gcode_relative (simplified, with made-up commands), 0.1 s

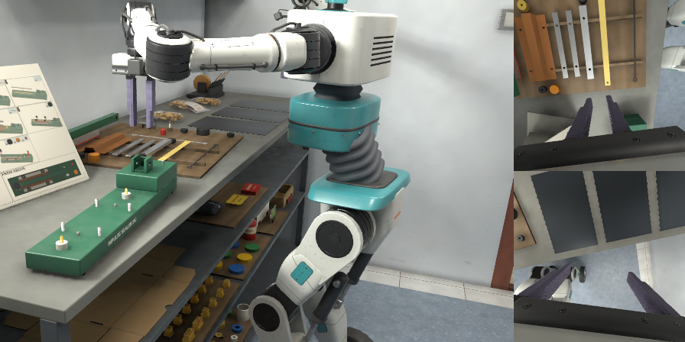R 360 -400 198, 0 0 -100, -13 -99 0, 128. L 423 339 130, -1 1 -100, -94 -35 0, 32. Base. Camera -461 1322 428, 46 -83 -30, -86 -50 5

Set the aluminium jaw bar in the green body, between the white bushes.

T2 G91 G1 X10.6 Y-20.0 Z-5.6 A-0.1 B0.1 C-0.1 S31.8
